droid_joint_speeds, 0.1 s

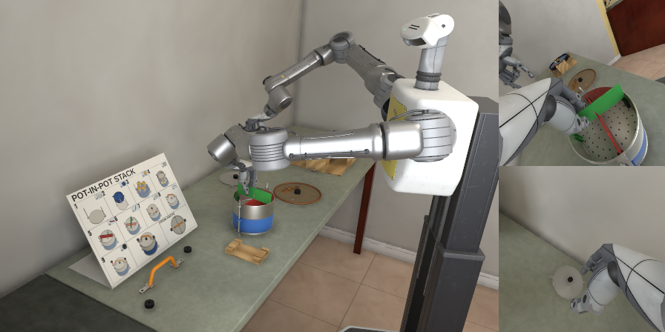R joints 96 88 -117 103 -119 43 -103, 586 -473 221, -1 0 -100, 91 -42 -1, 36, tips 13 15 134, 17 87 136, 7 47 80, -11 43 72. L joints 80 15 -82 69 124 -57 -67, 567 -161 137, -8 -6 -99, 53 84 -10, 0, tips 17 -43 134, 25 -58 136, 7 -56 135, -11 -46 60. Torso joints 790. Base. Camera 404 1230 822, 11 -92 -39, -99 -13 4

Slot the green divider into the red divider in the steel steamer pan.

[0.00, 0.00, 0.00, 0.00, 0.00, 0.00, 0.00, 0.65, 0.000, 0.000, 0.000, 0.000, 0.000, 0.000, 0.000, 0.000, 0.000, 0.000, 0.000, 0.000, -0.02, -0.02, 0.00, -0.03, -0.02, 0.00, -0.02, 1.00, 0.000, 0.000, 0.000, 0.000, 0.000, 0.000, 0.000, 0.000, 0.000, 0.000, 0.000, 0.000, 0.000, 0.000, 0.000, 0.00]
